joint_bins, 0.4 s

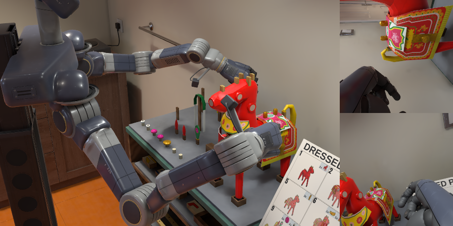R joints 57 62 -13 69 90 -102 11, 502 -382 338, 3 86 -51, 99 4 13, 20, tips 17 23 106, 17 72 107, 6 44 74, -10 40 66, -21 39 60. L joints 23 78 -68 80 47 -55 -34, 685 49 266, 74 24 -63, -32 95 -1, 10, tips 15 -29 124, 16 -65 125, 6 -43 74, -10 -40 66, -21 -39 59. Torso joints 513. Base. Camera 134 -1200 832, 18 88 -44, 98 -21 -4

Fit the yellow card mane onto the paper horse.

128 128 128 128 128 128 128 53 128 128 128 128 128 128 128 128 128 128 128 128 128 128 128 182 111 127 152 164 134 88 31 128 128 128 128 128 128 128 128 128 128 128 128 128 128 128 128 128 128 128
